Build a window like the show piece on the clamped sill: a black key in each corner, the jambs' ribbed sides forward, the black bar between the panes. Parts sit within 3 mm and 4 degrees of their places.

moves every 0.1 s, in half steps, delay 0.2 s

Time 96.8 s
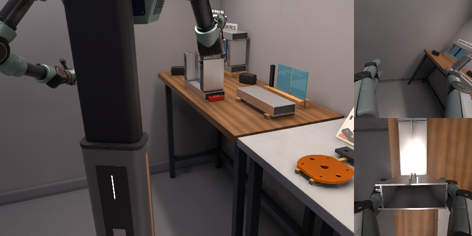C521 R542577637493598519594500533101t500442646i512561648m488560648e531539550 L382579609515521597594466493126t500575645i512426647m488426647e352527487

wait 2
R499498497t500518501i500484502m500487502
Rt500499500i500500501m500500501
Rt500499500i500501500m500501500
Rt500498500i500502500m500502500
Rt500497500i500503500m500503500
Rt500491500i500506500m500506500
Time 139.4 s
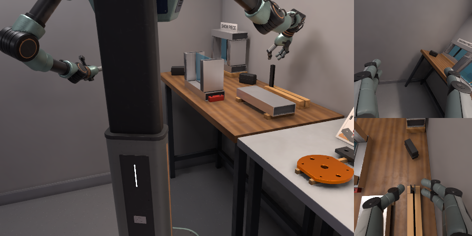C521 R625573648482583553595500532033t500474646i512525646m488525646e587518555 L399579625515520597594466493126t500575645i512426647m488426647e369527503

hold
hold
hold
R498504499
R498512499
R498526499
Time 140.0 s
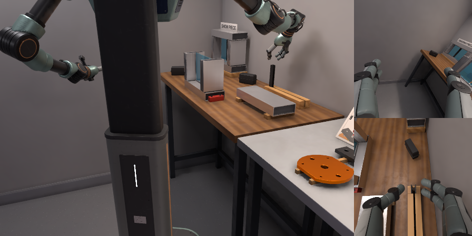C521 R625573648482583552595500533033t500474646i512525646m488525646e586518555 L399579625515520597594466493126t500575645i512426647m488426647e369527503

R499538497t500504500i500496500m500496500
R499544497t500508500i500493500m500493500
R498542499t500509498i500494499m500494499
R498532499t500502500i500498500m500498500
R499520497t500504500i500496500m500496500
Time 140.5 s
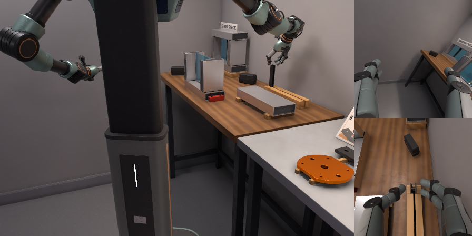C521 R625581648482583552595500533027t500478646i512522646m488522646e584519558 L399579625515520597594466493126t500575645i512426647m488426647e369527503

R499508497
Ri500496500m500496500
Rt500510496i500492497m500492497
Rt500502500i500498500m500498500
Rt500499500i500501500m500501500
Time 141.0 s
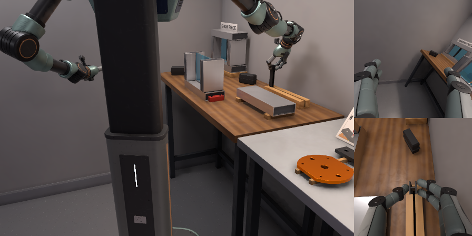C521 R625586648482583552595500533014t500484645i512516646m488516646e583518560 L399579625515520597594466493126t500575645i512426647m488426647e369527503

Rt500511495i500491497m500491497
Rt500524487i500481492m500481492
Rt500530482i500476488m500476488
hold
Ri500477489
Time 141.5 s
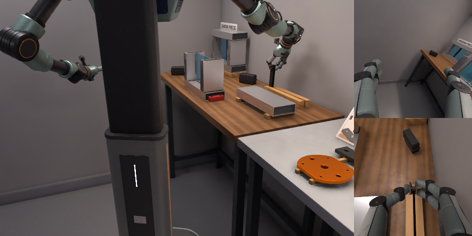C521 R625586648482583552595500533009t500487644i512513645m488513645e583518560 L399579625515521597594466493126t500575645i512426647m488426647e369527503

Rm500476489
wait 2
R499490497
R499482497
R499470497
R496458499
R487448500500498500500
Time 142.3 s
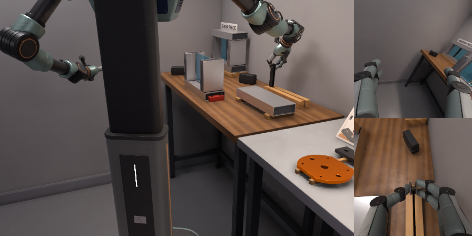C521 R625584648482583552595500532008t500488644i512513645m488513646e583519560 L399579625515520597594466493126t500575645i512426647m488426647e369527503

R477440501500496500500
R456440507497492501500
R433442512495488503500
R413448516494486500500
R397448519492484499500
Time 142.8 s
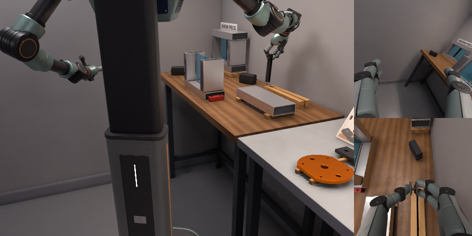C521 R619571649480584551593500536008t500488643i512513645m488513646e586520554 L399579625515520597594466493126t500575645i512426647m488426647e369527503

R391448519494486498500
R393446520496488499500
R391446519497492497500
R390444521499494496500
R391446519499498496500
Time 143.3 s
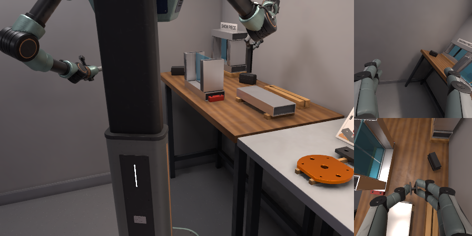C521 R592558654476587544588501547008t500488643i512513645m488513646e580525555 L398579625515520597594466493126t500575645i512426647m488426647e369527503

R389446519501500496500
R389446519503504497500t500527484i500476488m500476487
R391446517504508499500
R391446517506512500500
R393450518506514500500
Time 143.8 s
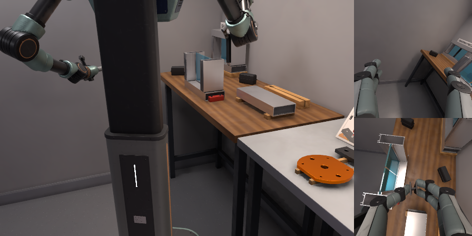C521 R564544660480587545589497546008t500488644i512513645m488513646e566531564 L398579625515521597594466493126t500575645i512426647m488426647e369527503

R396454517508516502500
R407462516507516504500
R429478511505512504500
R449490507503510503500
R477502501
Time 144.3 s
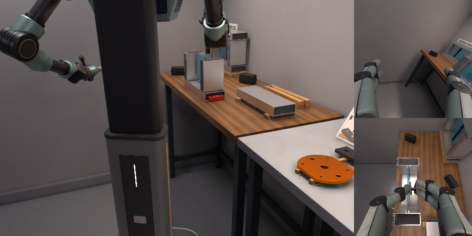C521 R537533665485584552594496533008t500488644i512513645m488513645e540535574 L398579625515521597594466493126t500575645i512426647m488426647e369527503

R492506498
hold
hold
hold
hold
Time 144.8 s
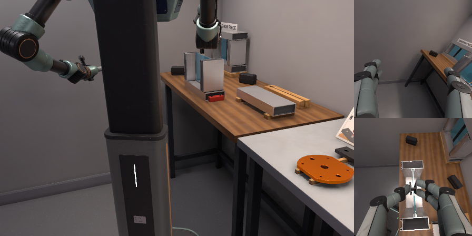C521 R532534666486583553595497530008t500488644i512513645m488513645e531536575 L398579625515520597594466493126t500575645i512426647m488426647e369527503

hold
hold
R503498499
hold
R503498497
hold
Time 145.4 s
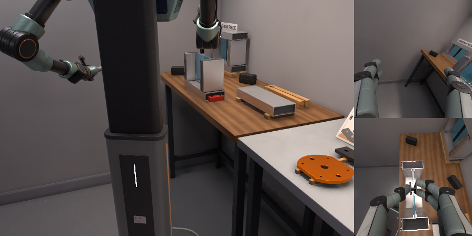C521 R533534666486583553595497530008t500488644i512513645m488513645e531536575 L398579625515520597594466493126t500575645i512426647m488426647e369527503

hold
hold
R501500498501502498500
R501504498
R501506496501504498500
R501504496
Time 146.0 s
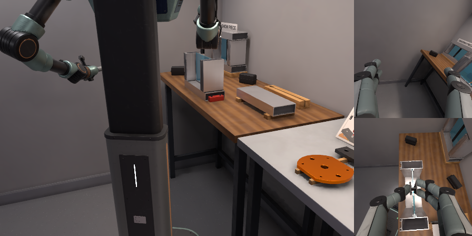C521 R533534666487583554595496530008t500488644i512513645m488513645e531536575 L398579625515520597594466493126t500575645i512426647m488426647e369527503

hold
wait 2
R501500498
hold
R501502496
R501504496
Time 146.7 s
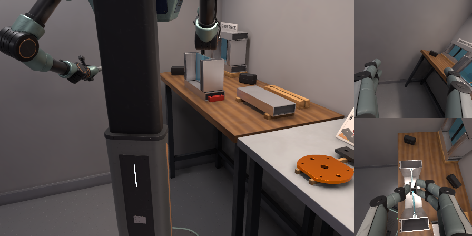C521 R533535666488583554596495528008t500488644i512513645m488513645e530537574 L398579625515520597594466493126t500575645i512426647m488426647e369527503

R501506496
R501506496
R501504498
R501502498
hold
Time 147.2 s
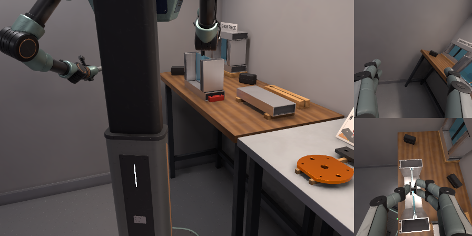C521 R533537666488583554596496528008t500488644i512513645m488513645e529537573 L398579625515520597594466493126t500575645i512426647m488426647e369527503

hold
hold
R501506496
R501516496t500526485m500475487
R501534496
R501548498
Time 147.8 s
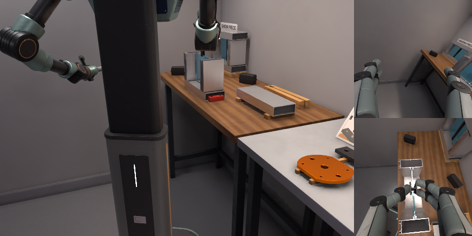C521 R533538666488583554596495528008t500488644i512513645m488513645e529538573 L398579625515520597594466493126t500575645i512426647m488426647e369527503

R501558498
R503562499
R503564497
R501566496
R501564496
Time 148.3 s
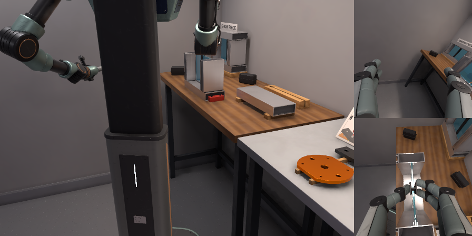C521 R533551666488584554596496528008t500488644i512513645m488513645e529542567 L398579625515520597594466493126t500575645i512426647m488426647e369527503

R501562498
R501560496
R501554498
R503544497
R503528499t500520490i500481492m500481491
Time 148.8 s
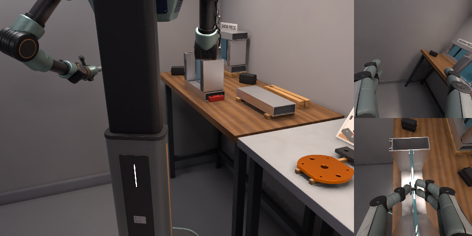C521 R533568666488584554596496528008t500488644i512513645m488513645e528545560 L398579625515521597594466493126t500575645i512426647m488426647e369527503

R501516496t500507497i500493497m500493497
R501506498t500499500i500501500m500501500
Rt500498500i500502500m500502500
R501502498i500502500m500502500
hold
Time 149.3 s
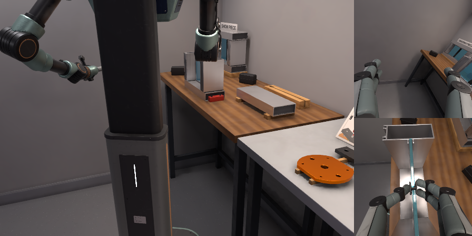C521 R533576666488583554596495528010t500487644i512514646m488514646e528546558 L398579625515520597594466493126t500575645i512426647m488426647e369527503

hold
hold
hold
R501490496t500491500i500508500m500508500
R501480496t500481501i500517500m500517500
R501464498t500474502i500525501m500525501
